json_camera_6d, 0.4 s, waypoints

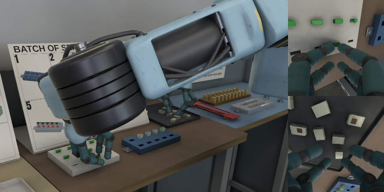R 114 53 1147, -17 98 9, 90 19 -39, 37, tips 19 -26 111, 19 27 111, -19 17 131, -19 -17 131. L -110 144 774, 30 76 57, 67 -59 45, 5, tips 19 11 131, 19 -10 131, -19 -11 131, -19 10 131. Base. Camera 394, 8 -96 -27
{"right": {"position": [0.114, 0.053, 1.147], "rotation": [0.403, -0.012, 0.915, 0.899, 0.189, -0.394], "gripper": 0.037, "thumb": [0.019, -0.026, 0.111], "index": [0.019, 0.027, 0.111], "middle": [-0.019, 0.017, 0.131], "ring": [-0.019, -0.017, 0.131]}, "left": {"position": [-0.110, 0.144, 0.774], "rotation": [-0.682, -0.253, 0.686, 0.669, -0.594, 0.446], "gripper": 0.005, "thumb": [0.019, 0.011, 0.131], "index": [0.019, -0.010, 0.131], "middle": [-0.019, -0.011, 0.131], "ring": [-0.019, 0.010, 0.131]}, "base": [0.000, 0.000, 0.000]}

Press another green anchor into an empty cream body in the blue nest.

{"right": {"position": [0.114, 0.053, 1.146], "rotation": [0.403, -0.011, 0.915, 0.899, 0.189, -0.394], "gripper": 0.036, "thumb": [0.019, -0.026, 0.111], "index": [0.019, 0.026, 0.110], "middle": [-0.019, 0.016, 0.130], "ring": [-0.019, -0.017, 0.131]}, "left": {"position": [-0.110, 0.144, 0.774], "rotation": [-0.681, -0.251, 0.688, 0.671, -0.590, 0.448], "gripper": 0.000, "thumb": [0.019, 0.005, 0.131], "index": [0.019, -0.005, 0.131], "middle": [-0.019, -0.006, 0.131], "ring": [-0.019, 0.005, 0.131]}, "base": [0.000, 0.000, 0.001]}
